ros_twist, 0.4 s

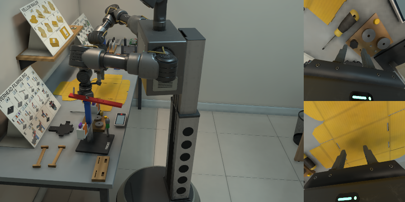R 339 -421 98, 0 0 -100, -36 -93 -1, 53. L 423 -94 85, -1 0 -100, -35 94 0, 43. Base. Camera 338 1418 1002, -16 -85 -50, -99 16 4

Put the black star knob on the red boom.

right_twist: {linear: {x: 0.000, y: 0.000, z: 0.000}, angular: {x: 0.00, y: 0.00, z: 0.00}}
right_gripper: {position: 0.053}
left_twist: {linear: {x: 0.001, y: -0.004, z: -0.020}, angular: {x: 0.00, y: 0.00, z: 0.00}}
left_gripper: {position: 0.043}
cmd_vel: {linear: {x: 0.000, y: 0.000}, angular: {z: 0.000}}
